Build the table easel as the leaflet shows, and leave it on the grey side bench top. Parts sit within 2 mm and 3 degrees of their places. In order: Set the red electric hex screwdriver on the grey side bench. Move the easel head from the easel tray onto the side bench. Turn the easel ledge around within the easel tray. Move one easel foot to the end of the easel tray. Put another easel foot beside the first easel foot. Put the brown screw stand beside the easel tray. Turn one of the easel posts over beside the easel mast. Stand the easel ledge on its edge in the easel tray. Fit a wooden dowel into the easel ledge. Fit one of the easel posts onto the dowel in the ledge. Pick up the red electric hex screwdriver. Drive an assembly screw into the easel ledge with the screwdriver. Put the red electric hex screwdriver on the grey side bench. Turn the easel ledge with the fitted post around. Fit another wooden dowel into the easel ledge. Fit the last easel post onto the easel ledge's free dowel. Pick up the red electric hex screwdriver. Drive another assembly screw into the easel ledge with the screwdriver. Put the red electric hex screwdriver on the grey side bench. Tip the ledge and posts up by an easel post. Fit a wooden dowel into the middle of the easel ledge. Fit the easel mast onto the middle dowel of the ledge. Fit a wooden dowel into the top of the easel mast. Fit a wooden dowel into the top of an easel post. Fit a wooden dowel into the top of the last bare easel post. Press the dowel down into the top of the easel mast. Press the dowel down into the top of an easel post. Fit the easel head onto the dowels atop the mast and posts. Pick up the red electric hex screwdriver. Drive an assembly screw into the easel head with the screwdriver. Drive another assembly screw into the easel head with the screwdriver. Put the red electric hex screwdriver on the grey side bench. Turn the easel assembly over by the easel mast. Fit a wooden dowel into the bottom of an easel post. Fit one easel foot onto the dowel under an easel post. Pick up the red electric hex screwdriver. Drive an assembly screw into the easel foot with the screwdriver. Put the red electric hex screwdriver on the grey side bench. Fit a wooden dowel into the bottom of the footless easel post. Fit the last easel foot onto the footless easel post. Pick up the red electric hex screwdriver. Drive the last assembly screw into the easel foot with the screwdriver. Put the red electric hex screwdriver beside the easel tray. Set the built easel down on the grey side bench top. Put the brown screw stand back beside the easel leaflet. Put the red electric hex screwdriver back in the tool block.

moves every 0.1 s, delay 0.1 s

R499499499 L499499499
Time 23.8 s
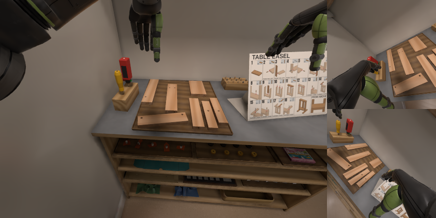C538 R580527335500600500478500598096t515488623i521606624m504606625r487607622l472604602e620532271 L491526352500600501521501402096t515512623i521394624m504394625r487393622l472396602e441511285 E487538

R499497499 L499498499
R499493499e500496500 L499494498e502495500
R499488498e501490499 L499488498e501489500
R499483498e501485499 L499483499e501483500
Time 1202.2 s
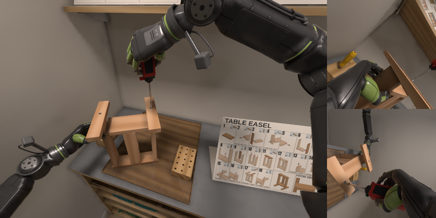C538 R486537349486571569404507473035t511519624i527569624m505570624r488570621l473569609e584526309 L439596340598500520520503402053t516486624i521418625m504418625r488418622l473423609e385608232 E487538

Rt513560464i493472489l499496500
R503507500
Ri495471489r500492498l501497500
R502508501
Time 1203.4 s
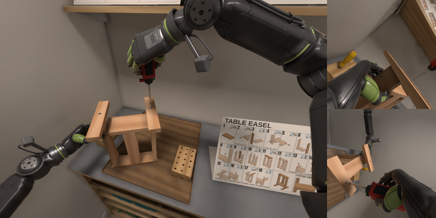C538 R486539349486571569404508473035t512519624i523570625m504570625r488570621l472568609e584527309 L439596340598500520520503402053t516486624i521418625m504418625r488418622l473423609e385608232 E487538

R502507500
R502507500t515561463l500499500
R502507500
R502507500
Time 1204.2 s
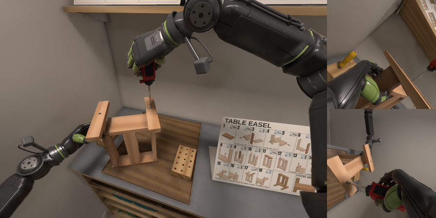C538 R486540349486571569404508472035t512519624i523570625m504570625r488570621l472569609e584527309 L439596340598500520520503402053t516486624i521418625m504418625r488418622l473423609e385608232 E487538

R502507500
R501507500t517561462i497470488l500497500
R501507500
R502508501i493469487r500493499
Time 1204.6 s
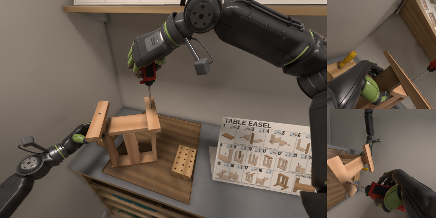C538 R486540349485571569404507472035t514518625i532567624m504569624r488570621l473569609e584527309 L439596340598500520520503402053t515486624i521418625m504418625r488418622l473423609e385608232 E487538

hold
R503508501
hold
R501507500499503499500
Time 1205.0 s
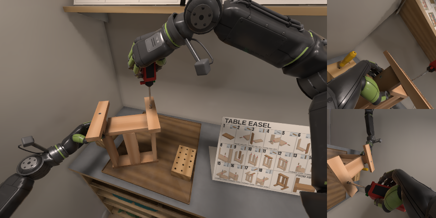C538 R486541349486571569404508472035t514518625i526569624m504569625r487569621l472568609e584528309 L439596340598500520520503402053t515486624i521418625m504418625r488418622l473423609e385608232 E487538

Rt516562461i494470488l502498500
R501507501
hold
R503508501t516562462i488470487m500487496l501497499
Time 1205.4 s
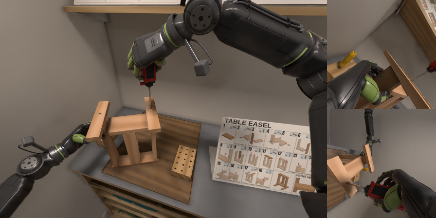C538 R485541349485571569404507472035t515518625i533567624m505569624r488570621l473568609e585528309 L439596340598500520520503402053t516486624i521418625m504418625r488418622l473423609e385608232 E487538

hold
R503508501t516563461i490471488r501492498l502497499
hold
Ri496471488r501492498
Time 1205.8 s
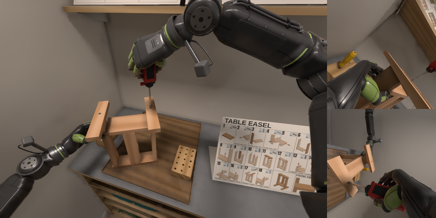C538 R486542349486571569404508472035t515518625i525568624m504569624r488570621l473568609e584528309 L439596340598500520520503402053t515486624i521418625m504418625r488418622l473423609e385608232 E487538

R501507501
hold
R501507501
R501507501
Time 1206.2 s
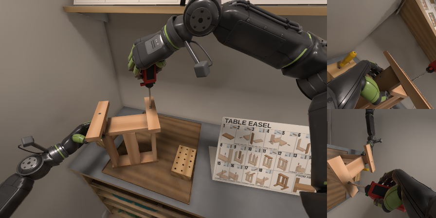C538 R486542349486571569404508472036t514518625i525568624m504569624r487570621l473568609e584528309 L439596340598500520520503402053t515486624i521418625m504418625r488418622l473423609e385608232 E487538

R501507500
R502507500
R502507501
R501507501i496471489l500498500
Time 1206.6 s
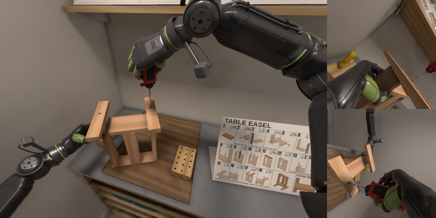C538 R486542349486571569404508472036t514518625i524568624m504569624r488570621l474568608e585528309 L439596340598500520520503402053t515486624i521418625m504418625r488418622l473423609e385608232 E487538

R501507501
R502508500
Ri493471488m500487497
R502508501
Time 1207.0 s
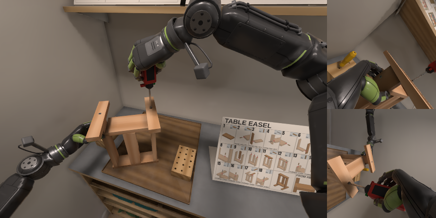C538 R486543349485571569404508472036t514518625i524568624m504569625r488570621l474569609e585529309 L439596340598500520520503402053t515486624i521418625m504418625r488418622l473423609e385608232 E487538

hold
Rt516562461i503475491m501487496r501491498l500497500
R501507500
hold
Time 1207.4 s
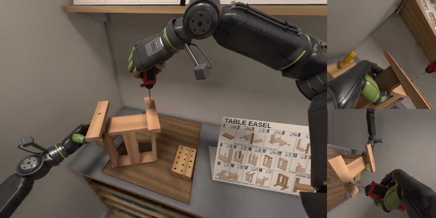C538 R486543349486571569405508471036t515518625i519569624m504570624r488570621l474568609e585529309 L439596340598500520520503402053t515486624i521418625m504418625r488418622l473423609e385608232 E487538

hold
Ri500474490l499496499
hold
hold
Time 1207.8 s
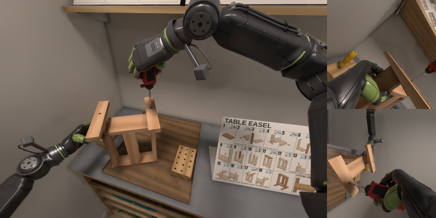C538 R486543349485571569405508471036t515518625i519568624m504569624r488570621l473568609e585529309 L439596340598500520520503402053t515486624i521418625m504418625r488418622l473423609e385608232 E487538

hold
Ri501474491m500487497l499497500
R501507500
hold
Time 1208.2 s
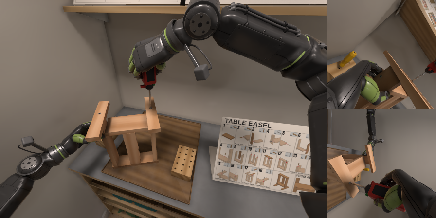C538 R486544349485571569405508471036t515518625i520569624m504570625r488570621l473568609e585529309 L439596340598500520520503402053t515486624i521418625m504418625r488418622l473423609e385608232 E487538

R502507500 Lt503448480
Rl499498500
R502508501
hold
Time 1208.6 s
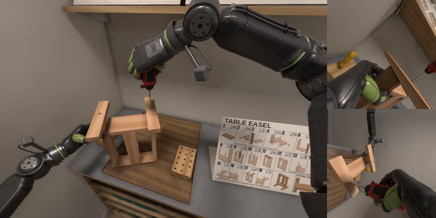C538 R486544349485571569405508471036t515518625i520569624m504570625r488570621l472569609e585529309 L439596340598500520520503402053t515486624i521418625m504418625r488418622l473423609e385608232 E487538

hold
hold
R502507500
R502508500
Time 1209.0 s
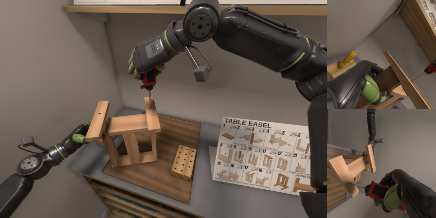C538 R486544349485571569405508471036t515518625i520569624m504570625r488570621l472568609e585530309 L439596340598500520520503402053t515486624i521418625m504418625r488418622l473423609e385608232 E487538

hold
hold
hold
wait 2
R502504502
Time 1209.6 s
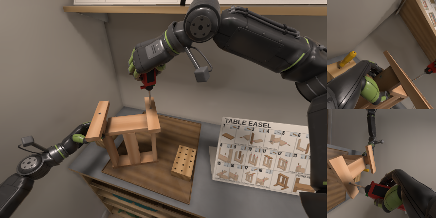C538 R486544349484571569405508470036t513518625i520568624m504570625r488571621l472569609e585530309 L439596340598500520520503402053t515486624i521418625m504418626r488418622l473423609e385608232 E487538

R502501502
R502501501
R503501500499505500500
R503501500499501500500
